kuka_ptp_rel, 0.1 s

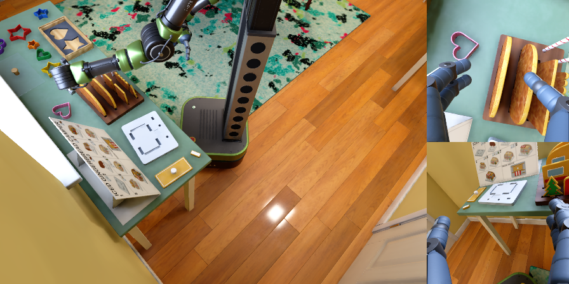R joints -9 -19 73 85 -101 -14, 240 47 926, 27 94 -22, 89 -33 -32, 126, tips 0 -75 146, 12 74 147, -12 74 147. L joints 18 26 55 46 -102 27, 626 259 949, 39 -33 -86, -59 -81 4, 70, tips 0 44 146, 12 -43 147, -12 -43 147. Torso joints 803. Base. Camera 109 1047 1927, -5 -48 -88, -100 -1 7

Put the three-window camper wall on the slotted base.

L: PTP_REL {A1 0.05, A2 0.59, A3 -2.74, A4 -0.45, A5 1.23, A6 -2.62}
L: GRIP(50.7)
L: SET_thumb({thumb_x 0.0, thumb_y -3.3, thumb_z 0.0})
L: SET_index({index_x 0.0, index_y 3.7, index_z 0.0})
L: SET_middle({middle_x 0.0, middle_y 3.7, middle_z 0.0})
